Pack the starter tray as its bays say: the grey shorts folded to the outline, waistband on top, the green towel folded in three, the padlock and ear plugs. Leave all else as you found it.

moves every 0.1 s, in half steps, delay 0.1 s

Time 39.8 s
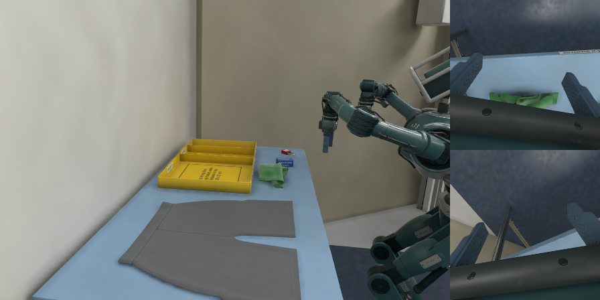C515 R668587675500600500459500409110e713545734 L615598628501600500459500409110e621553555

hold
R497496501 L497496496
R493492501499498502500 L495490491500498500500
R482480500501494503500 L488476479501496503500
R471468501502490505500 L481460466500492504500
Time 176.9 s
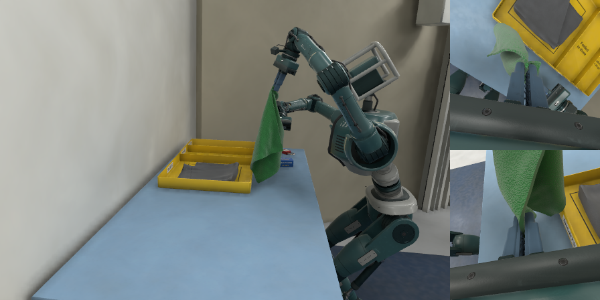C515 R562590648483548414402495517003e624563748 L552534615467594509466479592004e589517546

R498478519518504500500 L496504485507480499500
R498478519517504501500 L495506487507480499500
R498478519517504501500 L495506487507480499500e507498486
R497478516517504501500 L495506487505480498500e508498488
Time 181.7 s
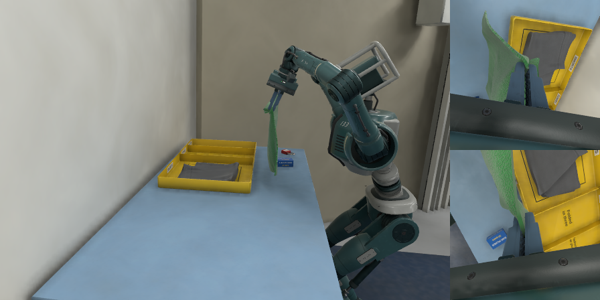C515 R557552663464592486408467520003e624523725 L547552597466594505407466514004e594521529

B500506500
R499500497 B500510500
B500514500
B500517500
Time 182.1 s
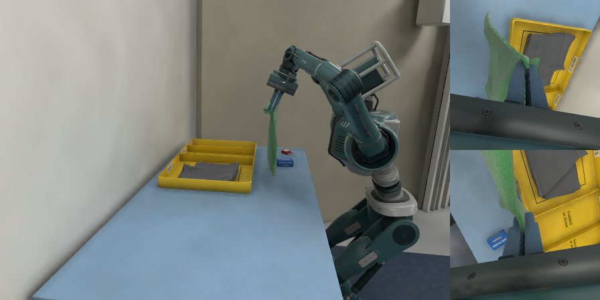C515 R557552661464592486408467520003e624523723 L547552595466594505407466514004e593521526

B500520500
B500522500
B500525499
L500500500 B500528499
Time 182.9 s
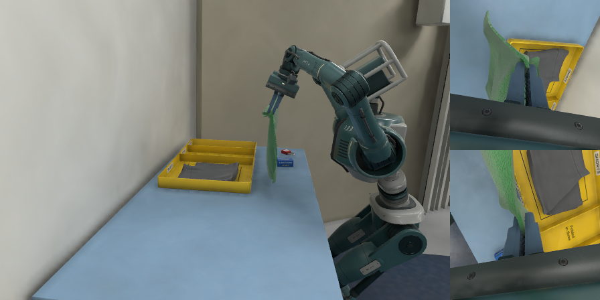C515 R554552640464592486408467521003e621523702 L544552574466594505407466514004e590521506

B500537499
B500539500
B500540500
B500540500
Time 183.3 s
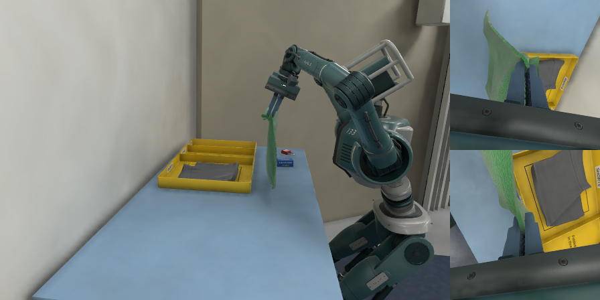C515 R552552625464592486408467521003e619523687 L542552559466594505407466515004e588521490

B499540499
B499540499
B500540500
B500539500
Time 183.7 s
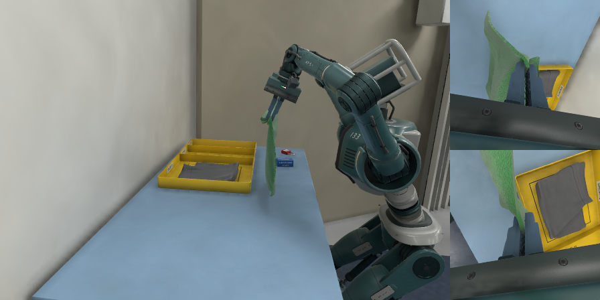C515 R550552608464592486408467521003e617523670 L540552542466594505407466515004e586521473

B500539500
B500537499
B500536499
B500534500
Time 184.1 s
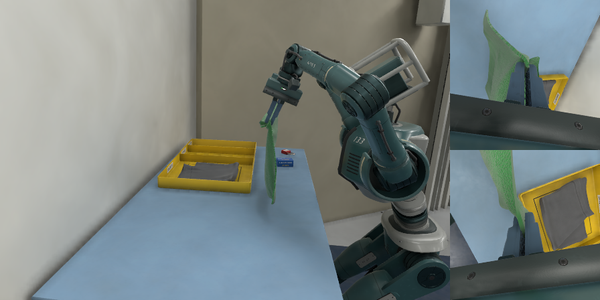C515 R548552592464592486408467521003e615522654 L537552526466594505407466515004e583521457

B499532500
B499529500
B500527499
B500524500
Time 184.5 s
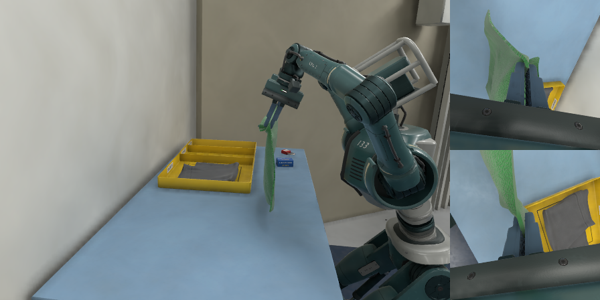C515 R546552578464592486408467521003e613522640 L536552512466594505407466515004e581521444

B500522500
B500519500
B500515500
B500512500
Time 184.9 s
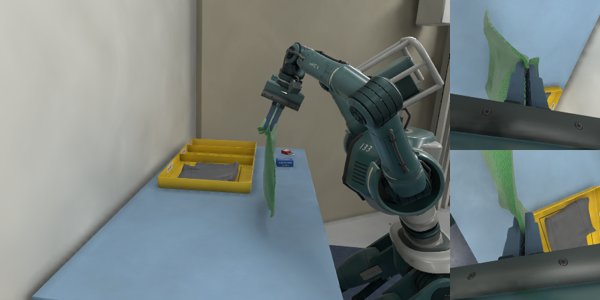C515 R544552569464592486408467521003e612522631 L534552503466594505407466515004e580521434

B500509500
B500505500
hold
R501500503
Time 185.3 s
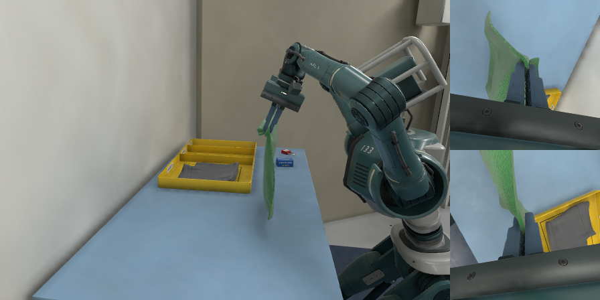C515 R544552565464592486408467521003e611522627 L534552499466594505407466515004e579521430

hold
hold
hold
hold
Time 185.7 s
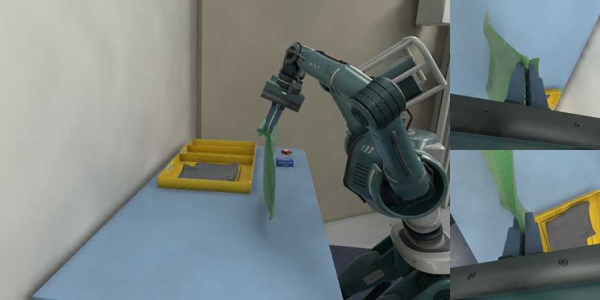C515 R544552565464592486408467521003e611523627 L534552499466594505407466515004e579521431

hold
R497500501 L498500499
R496500500 L496500500
R490500502501500503500 L490500502
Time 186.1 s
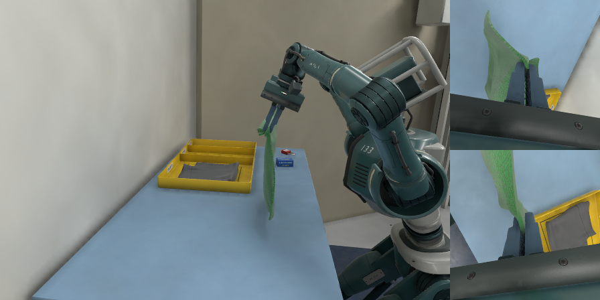C515 R544552565464592486408467521003e611523627 L534552499466594505407466515004e579521431

R486500502 L486500502501500503500
R480500504501500503500 L480500504
R477500502503500504500 L476500504500500504500
R471500504502502505500 L471502504500500504500
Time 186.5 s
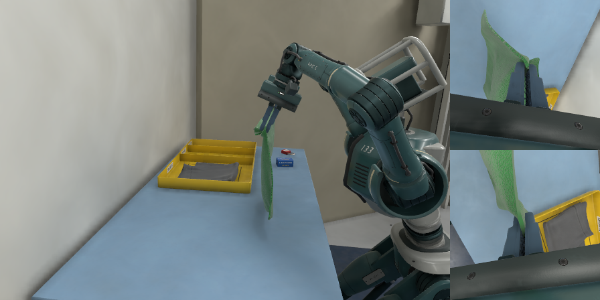C515 R541552566463592487408466521003e610523626 L531552500465594506408465515004e578521431

R467502504502502505500 L469504505502498505500
R462502506502502505500 L463504504501498507500
R456502508503500508500 L459504507501500507500
R454504509503500508500 L455506507501500507500e489502513
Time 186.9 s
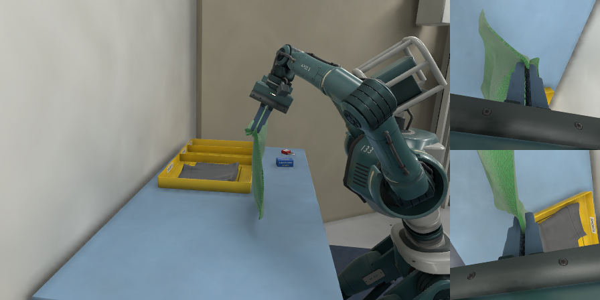C515 R534552567460591489410463521003e607523625 L524553501462592506409461514004e576522433

R450506507503502508500 L449510509501500507500e489502515
R445506509505502509500 L445510509502500510500
R442508510504502511500 L443512508502500510500
R442510510504502511500e479502483 L443514508502500510500
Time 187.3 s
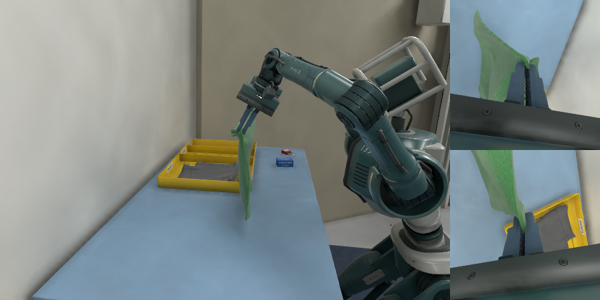C515 R524553568455589491412457521003e602524622 L514554502457590507411456514004e573523436

R443510508504502511500e480500482 L442514510502500510500
R443510508504502511500 L443514508502500510500
R443510508504502511500 L445516509502500510500
R442514510504502511500 L444518511501498512500
